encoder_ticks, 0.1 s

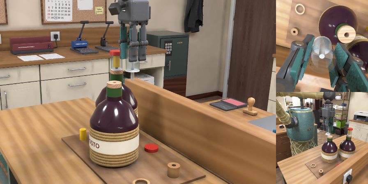R joints 140 31 52 91 -49 -84 43, 754 -153 350, 1 0 -100, -1 100 0, 36. Torso joints 517. Camera 246 -979 516, 52 81 -28, 85 -53 2
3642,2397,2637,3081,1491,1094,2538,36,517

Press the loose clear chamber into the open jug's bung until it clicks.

3658,2371,2654,3091,1519,1090,2570,0,517
